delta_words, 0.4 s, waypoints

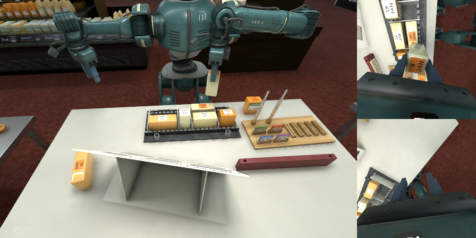R -373 364 598, 1 100 0, -79 1 62, 49. L 138 354 578, 1 100 0, 25 0 97, 45. Base. Camera 595, -1 73 69, 100 2 0

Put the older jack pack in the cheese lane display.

R right 0 tipaway 0 L left 121 down 16 near 22 ccw 17 tipleft 1 close 4
